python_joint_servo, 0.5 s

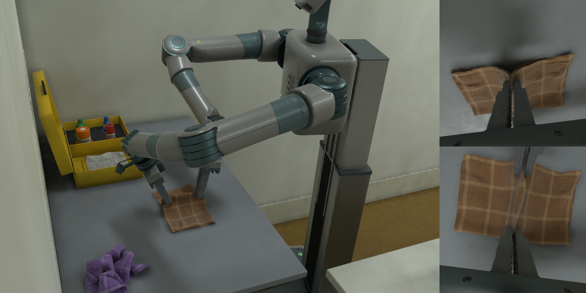R joints 92 -3 -121 114 -114 65 110, 438 97 53, 20 5 -98, 26 -97 0, 4. L joints 84 27 -109 86 -71 74 -112, 551 127 54, -37 -11 -92, 26 -97 1, 5. Torso joints 763. Base. Camera 572 1495 1045, -12 -86 -49, -99 12 4
right.servo_j([1.604, -0.055, -2.104, 1.984, -1.996, 1.134, 1.920])
right.gripper.move(0.004)
left.servo_j([1.468, 0.477, -1.911, 1.507, -1.244, 1.295, -1.951])
left.gripper.move(0.005)
torso.move(0.763)
base.move(0.000, 0.000, 0.000)

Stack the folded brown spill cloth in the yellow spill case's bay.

right.servo_j([1.781, 0.005, -1.974, 2.080, -1.799, 1.166, 1.827])
left.servo_j([1.621, 0.511, -1.877, 1.595, -1.137, 1.378, -1.867])
